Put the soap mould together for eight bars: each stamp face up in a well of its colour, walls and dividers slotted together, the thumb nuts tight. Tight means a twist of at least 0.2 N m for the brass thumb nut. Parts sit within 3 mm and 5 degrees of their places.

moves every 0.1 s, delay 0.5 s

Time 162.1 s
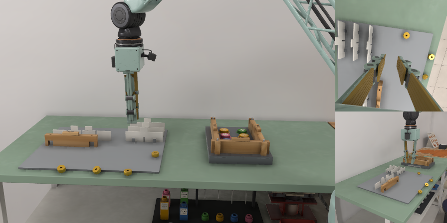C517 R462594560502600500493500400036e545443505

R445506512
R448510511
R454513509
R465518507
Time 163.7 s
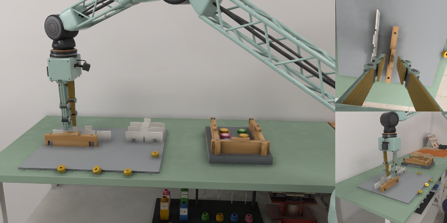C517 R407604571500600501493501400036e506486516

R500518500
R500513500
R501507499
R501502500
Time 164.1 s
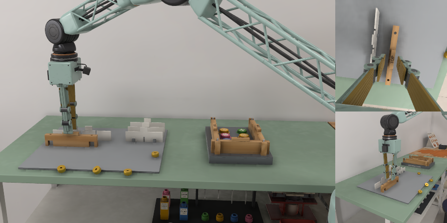C517 R407609571500600501493501400036e505487516

hold
hold
R500500500500500500472
hold
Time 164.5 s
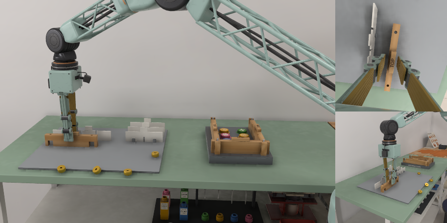C517 R407615571500600500493500400036e504490518

hold
hold
hold
hold
hold
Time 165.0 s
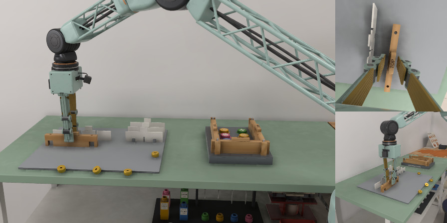C517 R407616571500600500493500400036e504490518

hold
R500494500
R500487500
R500477500
R500470500
R501462500500501499500
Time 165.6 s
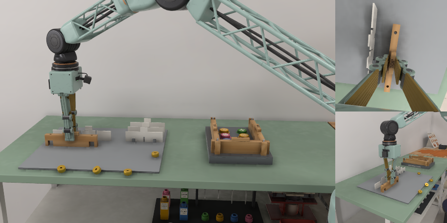C517 R407616571500600500493500400017e504490518

R505459501500502499500
R518464503500505499500
R531473506500510500500
R543481509499518500500
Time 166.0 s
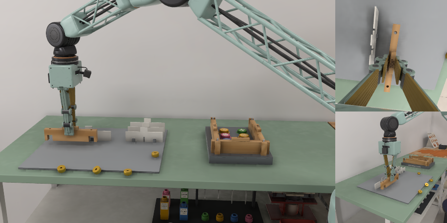C517 R407609571500600500493500400017e505487517

R549487510499526499500
R550494510499530499500
R550496509499531498500
R549498510500532498500
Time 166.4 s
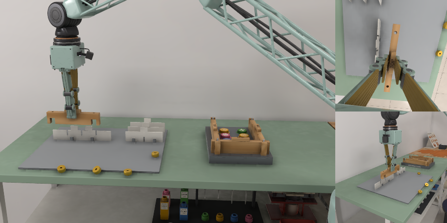C517 R412593572500600501487501401017e510480515

R548499510500532498500
R549499509499532498500
R549500509499532498500
R549499510500532498500
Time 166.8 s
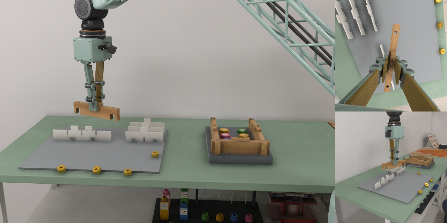C517 R433588576498600500449500414017e525464515

R548499510500532498500
R548499509500532498500
R549500509499532498500
R549499509499532499500
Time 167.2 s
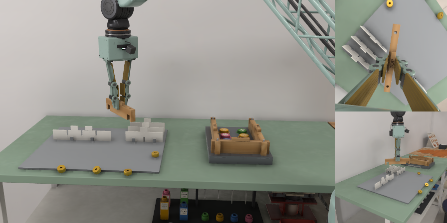C517 R455588581499600500414499448017e538453516

R549499510500532499500
R548499510500532498500
R548500510500532498500
R549500510500532498500
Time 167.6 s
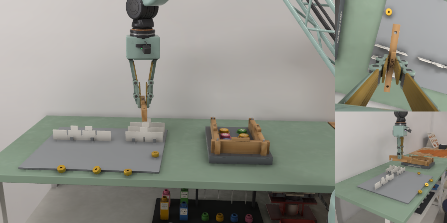C517 R476588585499600501400499495017e551445516

R549499509500532498500
R549499510500532498500
R548499510500532498500
R548500510500532498500
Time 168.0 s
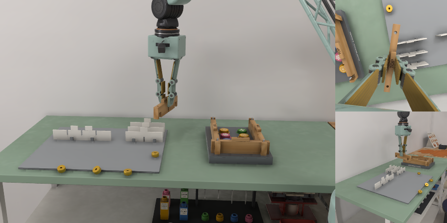C517 R497588589499600500410499544017e563438517

R548500509500531498500
R550500510500530498500
R551501510500528498500
R550504510500522498500
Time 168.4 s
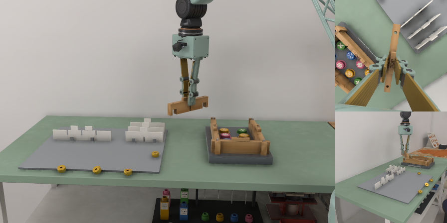C517 R519588593499600500442500582017e575434517

R545506509500514498500
R536511507500507498500
R525513505501503498500
R513513503
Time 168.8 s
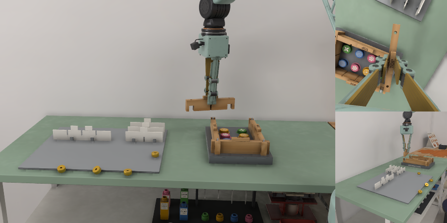C517 R540589598499600500486500599017e586431518

R504510501
R499505501
hold
hold
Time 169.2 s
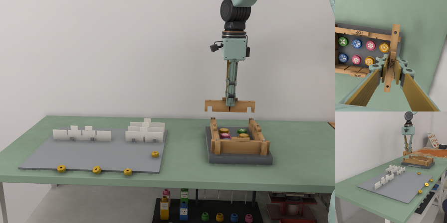C517 R558592601499600499506501600017e595430520

hold
hold
R501500499
R501501498500499501500
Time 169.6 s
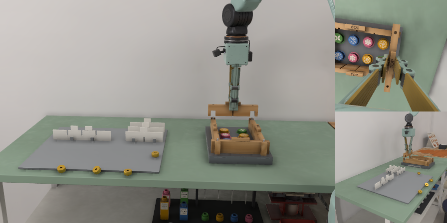C517 R560596602501600500506500600017e594431523

R500503499
R500505500
R500506500
R500505499
R500505499
R500505500
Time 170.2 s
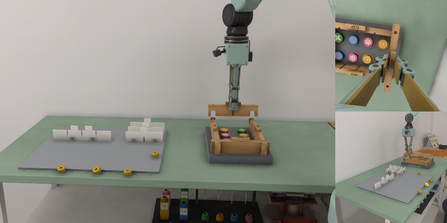C517 R561596601500600500505500600017e595430522

R500505500
R500505500
R500505500
R500505500
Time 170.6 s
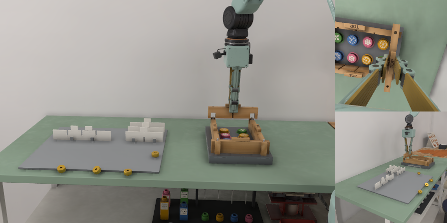C517 R561598601500600500505500600017e594431524

R500505500
R500505500
R500505500
R500505500
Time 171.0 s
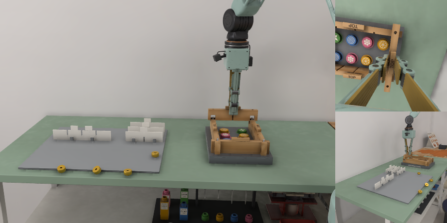C517 R561601601500600500505500600017e594432525

R500505500
R500505500
R500505500
R500506500
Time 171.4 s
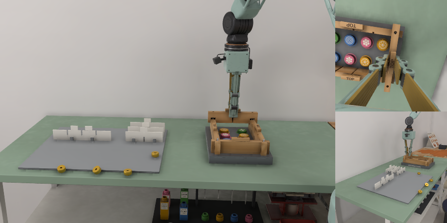C517 R561603601500600500505500600017e593433527

R500506500
R500505500
R500504500
R500505500
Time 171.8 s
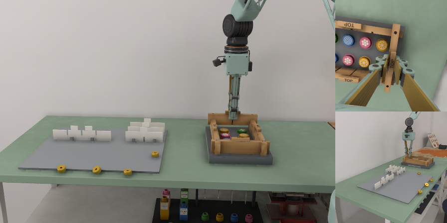C517 R561605601500600500505500600017e593434528

R500505500
R500505500
hold
hold
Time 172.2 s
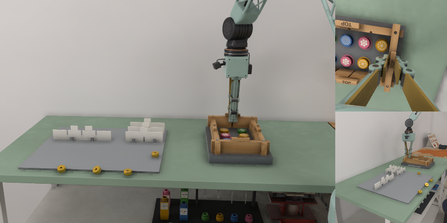C517 R561608601500600500505500600017e592435529

hold
R500501500500500500510
R500501500500500500509
hold
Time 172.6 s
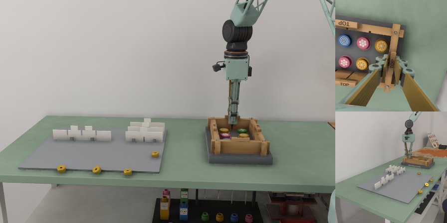C517 R561610601500600500505500600017e591436531

R500500500
hold
hold
hold
hold
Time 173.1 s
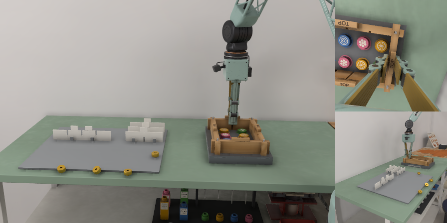C517 R561610601500600500505500600024e591436531

hold
R500495500
R500488500
R500479500
R499475499500500500495
R493475499
R484479499
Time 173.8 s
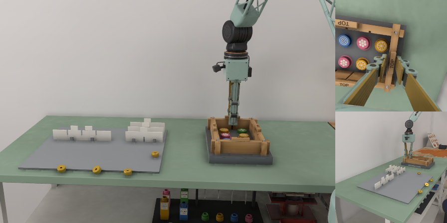C517 R561610601500600500505500600027e591436531

R469485497
R456490496499500500500
R448495495
R447498495
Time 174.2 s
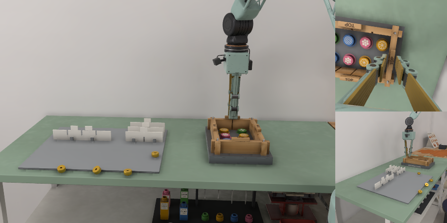C517 R561602601500600500505500600027e593433526

R446500495
R445500495
R445501495500501502500
R445501494
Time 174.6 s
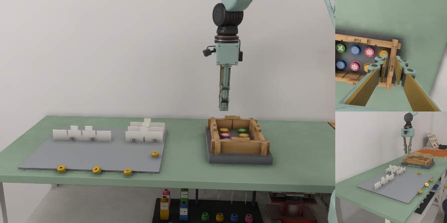C517 R548595600500600500505500600022e589432522

R445501494
R445501495
R446500495
R446501495
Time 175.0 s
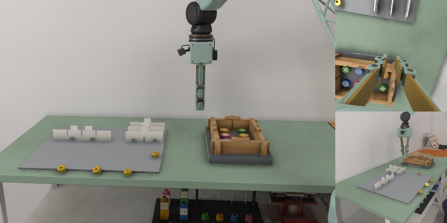C517 R525594597502600500505500600022e576436522

R446501495
R445501495
R445501495
R445501495
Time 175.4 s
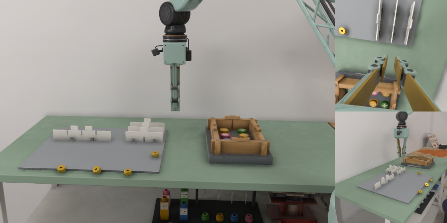C517 R501594595502600500506500600022e563442522

R445501495
R446501495
R446502496500501502500
R445502495
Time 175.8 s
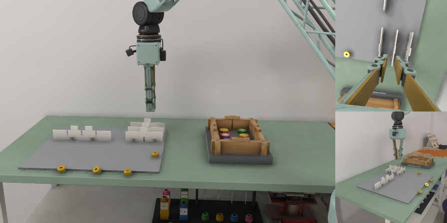C517 R477594592501600500506500600022e549449523

R445503495
R446505495
R450510496
R456514497
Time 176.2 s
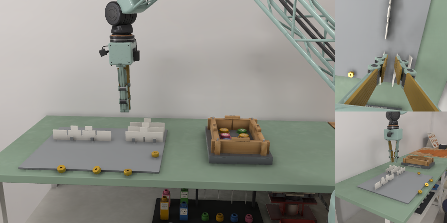C517 R453594590502600500506500600022e535460523

R467518498
R478520499
R489517500
R496511501
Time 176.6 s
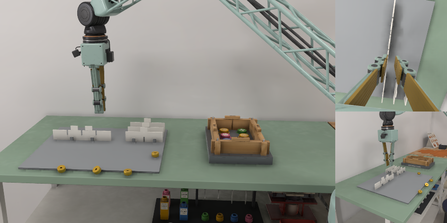C517 R429595587502600499507501600022e520474524

R500505501
hold
hold
hold
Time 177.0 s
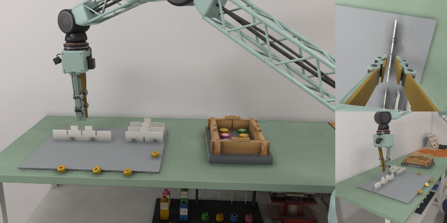C517 R414602586502600499507501600022e509488525

R501504499
R501509499
R500515499
R500519499
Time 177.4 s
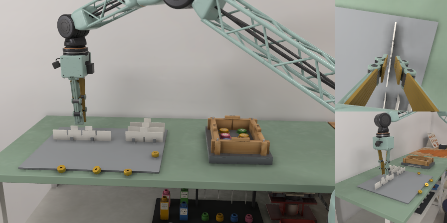C517 R413605586500600499507501600022e509489525

R501520499
R501518500
R500512500
R499507500
